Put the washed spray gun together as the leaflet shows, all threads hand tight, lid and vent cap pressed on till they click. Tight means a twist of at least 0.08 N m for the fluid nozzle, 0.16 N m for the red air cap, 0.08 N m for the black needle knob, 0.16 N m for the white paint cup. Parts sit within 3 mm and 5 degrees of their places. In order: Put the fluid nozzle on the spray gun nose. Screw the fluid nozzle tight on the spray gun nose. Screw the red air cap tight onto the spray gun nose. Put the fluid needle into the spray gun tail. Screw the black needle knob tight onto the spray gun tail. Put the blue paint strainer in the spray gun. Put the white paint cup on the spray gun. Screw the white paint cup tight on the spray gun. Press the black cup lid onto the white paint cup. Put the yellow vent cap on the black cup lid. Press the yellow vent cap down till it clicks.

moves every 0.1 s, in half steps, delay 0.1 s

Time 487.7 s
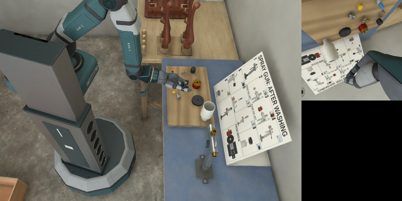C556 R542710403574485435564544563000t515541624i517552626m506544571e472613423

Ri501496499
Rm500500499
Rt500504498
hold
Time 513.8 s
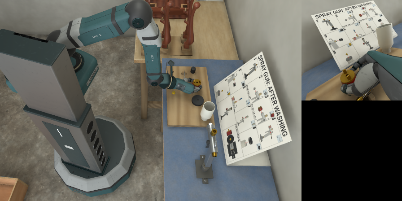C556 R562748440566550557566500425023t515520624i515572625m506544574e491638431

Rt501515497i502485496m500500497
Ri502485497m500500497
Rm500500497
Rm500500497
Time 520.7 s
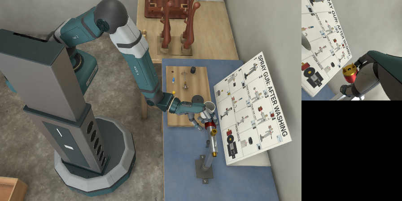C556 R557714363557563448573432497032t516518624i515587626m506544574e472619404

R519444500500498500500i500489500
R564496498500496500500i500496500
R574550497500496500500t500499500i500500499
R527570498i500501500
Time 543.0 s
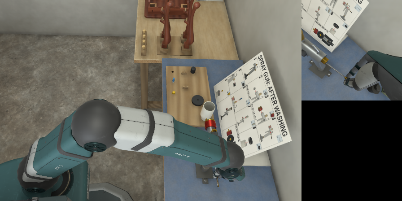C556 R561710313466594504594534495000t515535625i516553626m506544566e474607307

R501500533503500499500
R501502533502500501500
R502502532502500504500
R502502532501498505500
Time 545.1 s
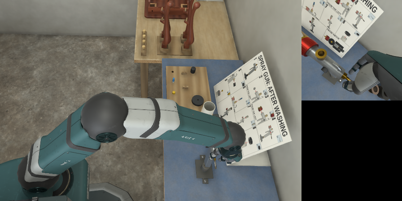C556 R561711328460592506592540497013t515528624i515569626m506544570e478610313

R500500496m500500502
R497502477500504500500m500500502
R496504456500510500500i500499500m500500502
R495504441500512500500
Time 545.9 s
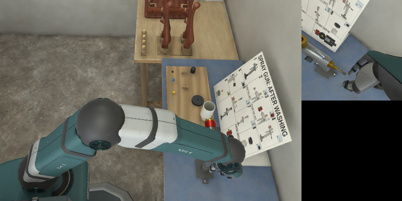C556 R559711317461592510591540489009t515529624i515564625m506544574e475608308

R493492531500494500500
R501496533500494500500
R501498533500492500500
R499500525
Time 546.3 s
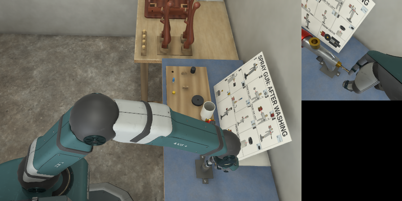C556 R557709322461592508592539493009t515529624i515564625m507544574e473607310

R499500518500496500500
hold
hold
hold
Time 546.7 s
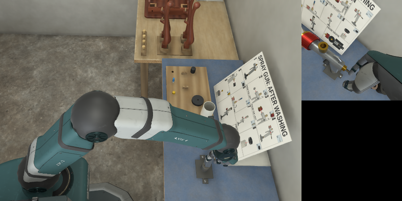C556 R557709326461592506592539496009t515529624i515564625m507544574e474607312

hold
R488492488499498495500t500494500i500506500
R475484483499492486500t500492500i500508500
R454470503496476472500
R438460538493460461500
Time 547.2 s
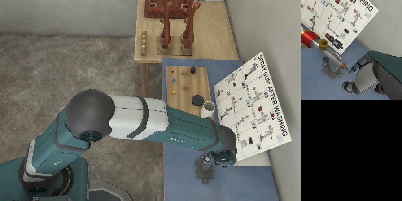C556 R555708324465594505594535498016t515525624i515569625m507544574e470604311

R434462572492448455500
R439472594489440456500
R456492613487436460500
R473510628487438464500
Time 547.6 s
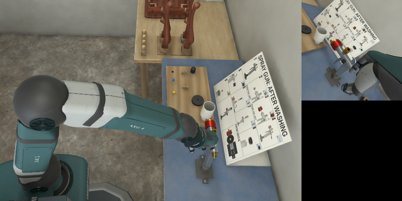C556 R543701336496600492595506531021t515522624i515572626m507544574e450595312

R486524636488442470500
R495534637488446474500
R501540635489450475500
R505544636489454475500
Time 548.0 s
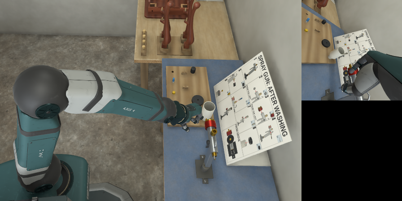C556 R541704361524596486573492568021t515522624i515572626m507544574e451596319

R506546634490456478500
R506548634489458475500
R506548634489460475500
R507548632492462474500
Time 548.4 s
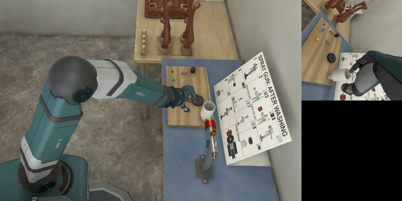C556 R544713388545589489546488588021t515522624i515572626m507544574e461604332

R507548632492464474500
R508550631493466473500
R508550631493466473500
R506550630491468472500
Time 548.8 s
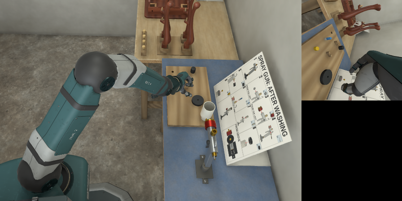C556 R548722415562578497519489598021t515522624i515572626m507544574e469617348

R506548630492470470500
R509550629494472471500
R510552627494474471500
R511554623494476471500
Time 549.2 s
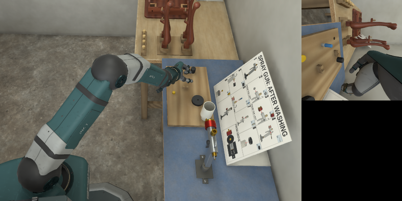C556 R551731441577564507496494600021t515522624i515572626m507544574e473634362

R511550602495482476500
R511544574499488483500
R506526541499494490500
R500512516500496496500
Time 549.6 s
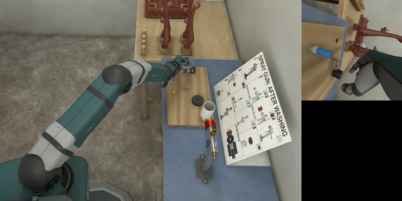C556 R555740462585551516482500598021t515522624i515572626m507544574e475656371

R497502505
hold
hold
hold
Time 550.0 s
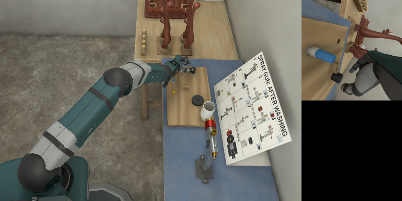C556 R555742464586549517480500598021t515522624i515572626m507544574e475659372

R509516501500502500500
R518532501
R521536501
R518528501500502500500
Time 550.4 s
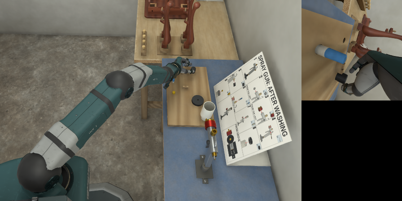C556 R557746464586549516481500598021t515522624i515572626m507544574e476663372

R511514502
hold
R500500500
Rt500506500i500495500
hold
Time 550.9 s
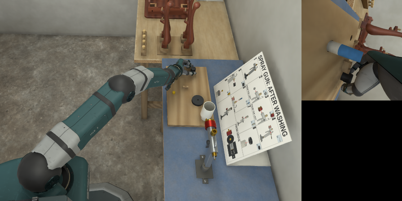C556 R559749465586549516482500598021t515522624i515572626m507544574e477668372

Rt500505500i500495500
Rt500504500i500494500
Rt500504500i500494500
Rt500504500i500494500
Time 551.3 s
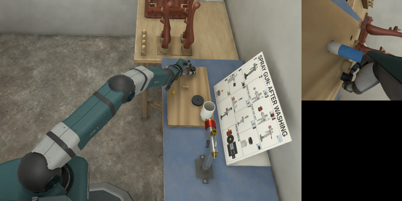C556 R559749465586549516482500598012t515528624i515566626m507544574e477668372

Rt500503499i500496499
Rt501507498i501493498m500500497
Rt501511497i502490497
Rm500500497
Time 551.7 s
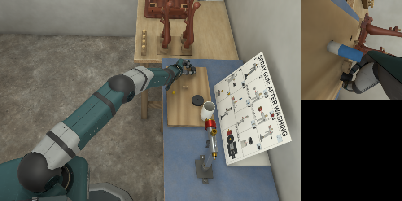C556 R559749465586549516482500598010t515528625i515563626m507544574e477668372

Rt501512497i501489497m500500497
Rm500500497
Rm500500497
R500496500
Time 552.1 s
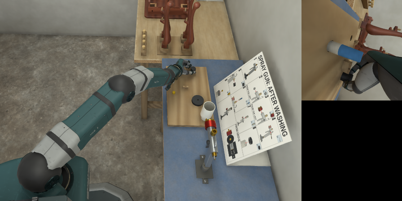C556 R559749465586549516482500598009t515529624i515563626m507544569e477668372

R499476497502500501500t501512497m500500497
R499450490503502502500
R496420467511508509500m500500497
R493402445520514514500
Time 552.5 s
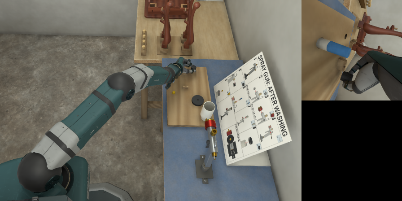C556 R559744464586549516483499598009t515529624i515563626m507544566e476663372

R492396428526518518500m500501497
R490398419530520520500
R491400413532520521500
R492400412532520521500
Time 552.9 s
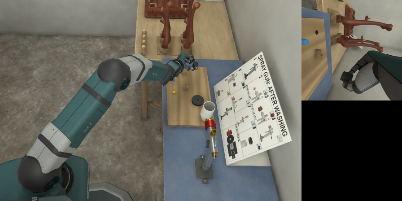C556 R557723450581556515495480598010t515529624i515563626m507545563e474638364

R494400413533520519500
R493404414531520518500
R495420427527516516500
R496440444521512512500
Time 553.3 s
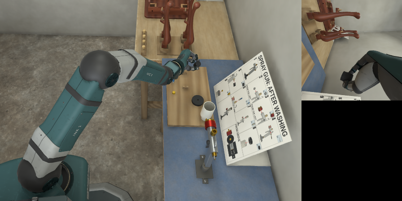C556 R554703433576563518513458590010t515529624i515563626m507545563e468618351

R501466468512508507500
hold
hold
hold
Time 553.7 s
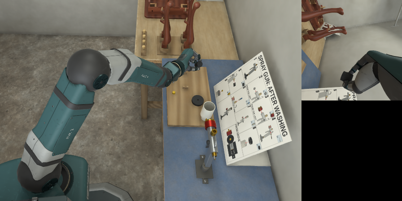C556 R553695426573565520521450584010t515529624i515563626m507545563e464612345

R501500498 B499500499
B491500491
B477500476
R501498494 B462501460
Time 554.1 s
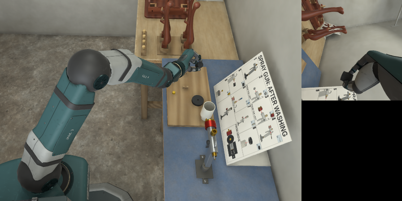C556 R554695424573565519522451584010t515529624i515563626m507545563e465612343

R502496492 B450502448
B444503442
B444503442
R500500500 B450503448
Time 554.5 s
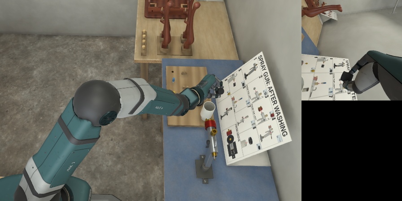C556 R572695385575565509533450580010t515529624i515563626m507545563e473612318

R499500502 B460502461
B475501477
hold
R499502506
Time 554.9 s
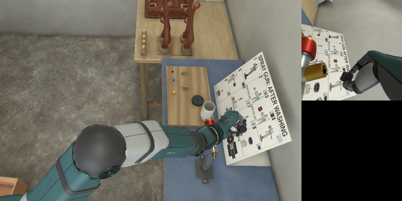C556 R583694349576565500543450575010t515529624i515563626m507545563e476612295

hold
hold
hold
hold
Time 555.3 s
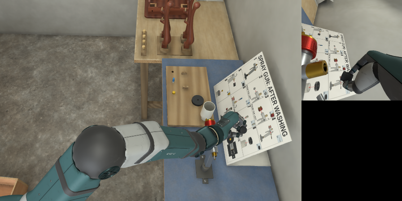C556 R583695349576565500543450576010t515529624i515563626m507545563e476612295

R489502475516508505500
R478504443536516510500
R464510416554522511500
R454522405563524512500
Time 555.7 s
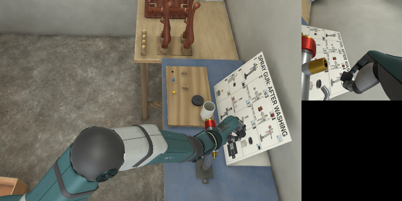C556 R580695344574568504548443567010t515529624i515563626m507545563e475610293

R446540403568524510500
R441552407569520506500
R439560419566516502500
R441558435560512501500
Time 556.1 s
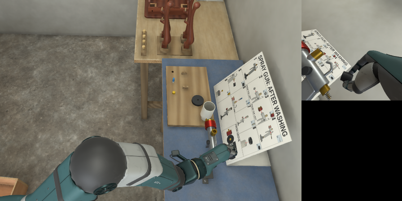C556 R569702326571565525560424525010t515529624i515563626m507545563e478611288

R457546470545504499500
R472530504529498499500
R487516513
R496506507
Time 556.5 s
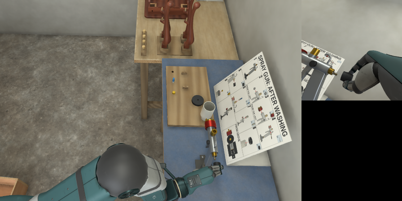C556 R559711320573554543561421497010t515529624i515563626m507545563e487620289

R499500502500500500500
hold
hold
R500500500
hold
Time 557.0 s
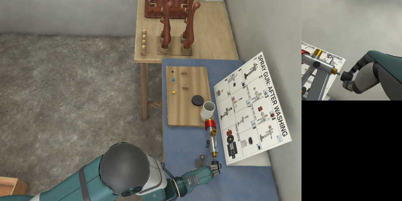C556 R559712321572553544561421496010t515529624i515563626m507545563e488620290

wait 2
R501500503503500499500
R501500505504498500500
R501500517504496500500
R501498526502496501500
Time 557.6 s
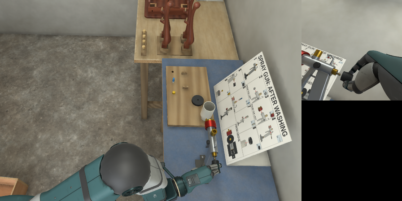C556 R559712322572552545561421495010t515529624i515563626m507545563e488621290

R501500526500496500500
R501500522500496500500
R500500519500496500500
R500498516
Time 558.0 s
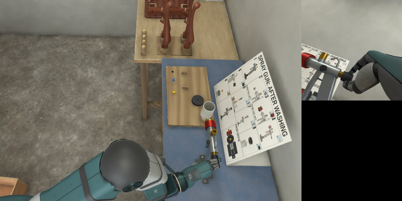C556 R559712327570552548561421496010t515529624i515563626m507545563e488621292

R499500509500498500500
hold
hold
R500500507t502508498i501492498
R505500508t501503499i500497499
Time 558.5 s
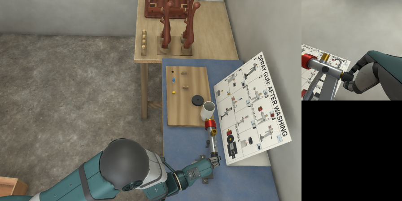C556 R559711328570552548561421497010t513529624i515563626m507545563e487621293

R526498506498502499500t501499500i500501500
R544492505497502498500t502497500i500503500
R509470501497500498500t501497500i500506500
R457454498498496499500t502500499i500507500m500499505
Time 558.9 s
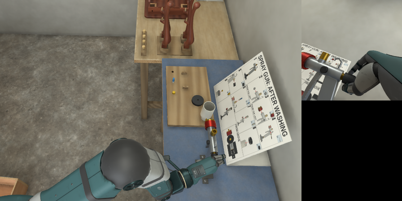C556 R564711329571553547561421498020t513520625i515565626m507545563e488622293

R432486497i500504500m500499506
R444536499500496500500t503509499m500500506
R501568503500500500500m499500506
R552560503500504500500m499500502
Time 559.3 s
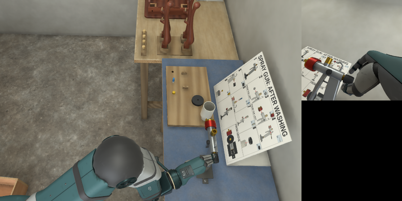C556 R553712329570553549561420500019t515523624i515570626m507544569e485619293

R566516499m500499504
R554466500499504502500i500491499m500500502
R501432498499500502500i500497499m500500502
R448440497500496500500i500499500m500500501
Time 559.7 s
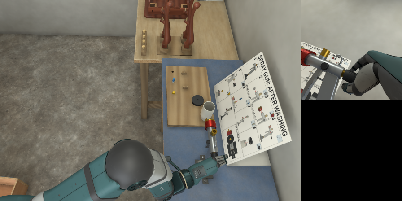C556 R565711329571553547560420498020t515522624i515570625m506543573e489624293

R431484498m500500501
R445536498500496500500t502511499
R502568501499500502500t500503500
R552562503499504502500
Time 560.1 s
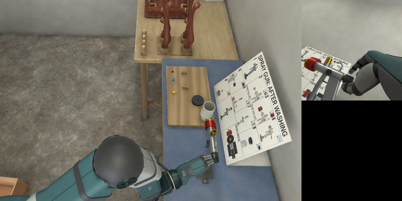C556 R553712328570553549560420500017t515524624i515570626m506543574e485619293

R567518501501504503500
R557470502501504503500i500491499
R498432499500500500500i500497499
R445438498500496500500
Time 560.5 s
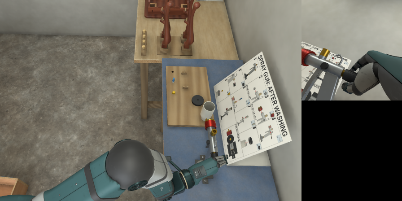C556 R565711329571553547561421498020t515522625i515569625m506543574e489624293

R433484499500496500500i500501500
R447538499500496500500t502510499
R502568501500500500500t501503499
R552560503500504500500
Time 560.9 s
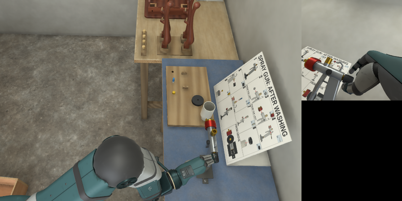C556 R553712328570553549560420500018t515524624i515570625m506543574e485619293

R567516501499504502500t500499500i500496500
R554466500499504502500i500491499
R499432497500500500500i500497500
R448440497500496500500
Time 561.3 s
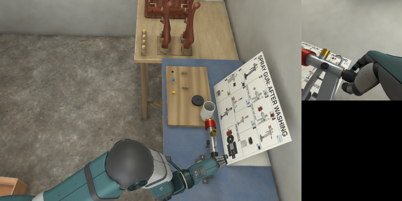C556 R565711329571553547560420498020t515522624i515570625m506543574e489624293

R433486499500494500500
R445536498t502511499
R499568502499500502500t501504500
R552560503500504500500t500501500
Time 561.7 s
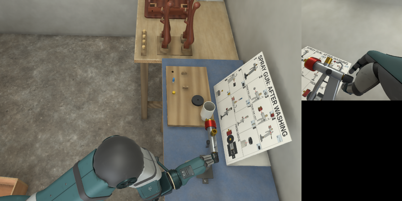C556 R553712328570553549561420500017t515524624i515570626m506543574e485619293

R569516502t500499500
R557468502501504503500i500490499
R499432497499500502500i500497499
R446438496500496500500
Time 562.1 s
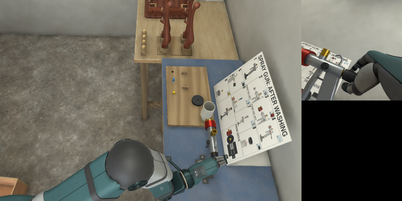C556 R565711329571553547561421498019t515522624i515569626m506543574e489624293

R431484498i500501500
R447538499500496500500t501510499
R501568503499500502500t500503500
R551560505500504500500
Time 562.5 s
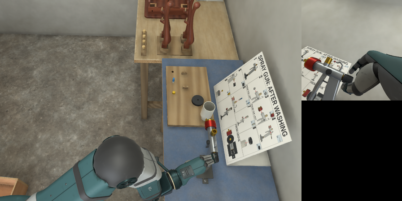C556 R553712328570553549561420500018t515524624i515570625m506543574e485619293

R567516501
R556468501499504502500i500491499
R499432497499500502500
R446438496500496500500i500499500
